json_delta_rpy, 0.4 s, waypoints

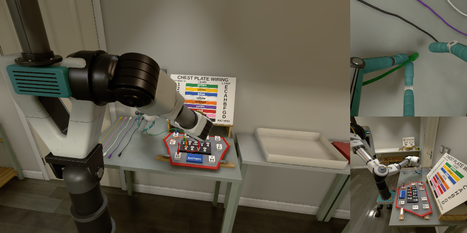R 626 -8 886, 28 41 -87, 96 -13 25, 25, tips 0 -7 200, 37 21 200, -6 4 199. Base. Camera -415 -365 1549, 88 12 -46, 14 -99 2

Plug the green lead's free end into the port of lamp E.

{"arm": {"position": {"x": -0.6, "y": -0.4, "z": 0.1}, "rotation": {"roll": -0.3, "pitch": 0.2, "yaw": 0.0}, "grip": 0.12, "thumb": {"thumb_x": 0.0, "thumb_y": -0.2, "thumb_z": -0.4}, "index": {"index_x": -7.0, "index_y": -4.0, "index_z": 0.0}, "middle": {"middle_x": 0.4, "middle_y": -0.3, "middle_z": -0.2}}}
